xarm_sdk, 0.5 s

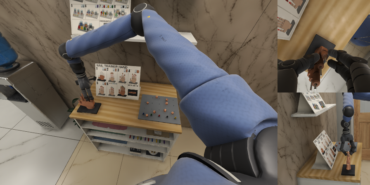R 820 45 148, -8 1 -100, -99 10 8, 20, tips 0 -22 177, 15 20 178, -15 21 178. Head -26 43. Camera 134 -39 744, 65 -32 -69, -43 -90 0
arm.set_servo_cartesian([820.0, 44.8, 147.9, 175.6, 0.1, -95.5])
arm.set_gripper_position(113)
arm.move_thumb(0.0, -22.1, 176.6)
arm.move_index(15.2, 20.4, 177.9)
arm.move_middle(-15.2, 21.0, 178.0)
head.move(-25.8, 43.3)

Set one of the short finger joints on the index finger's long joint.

arm.set_servo_cartesian([774.3, -17.5, 145.1, 175.7, -0.1, -100.8])
arm.set_gripper_position(124)
arm.move_thumb(0.0, -22.9, 176.6)
arm.move_index(15.2, 21.5, 177.9)
arm.move_middle(-15.2, 22.1, 178.0)
head.move(-25.6, 43.3)
